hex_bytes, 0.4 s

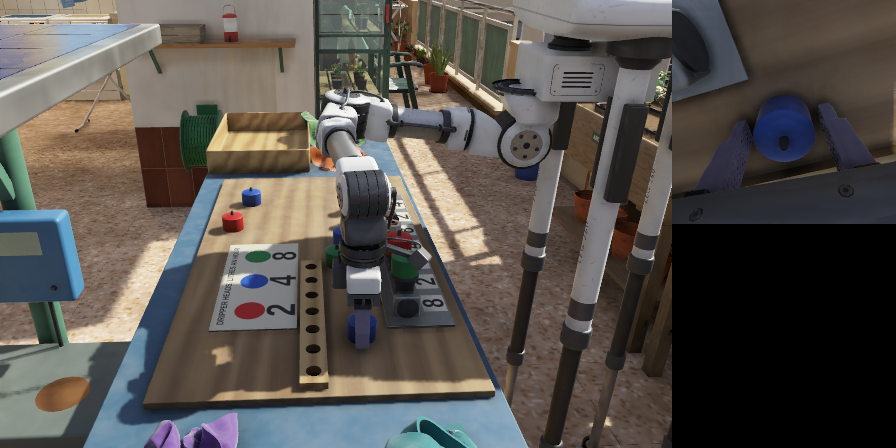R 40 518 733, 0 100 0, -1 0 -100, 60. Base. Camera 548, 0 42 91, 100 0 0

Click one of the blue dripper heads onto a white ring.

801800804800800800A31800800800
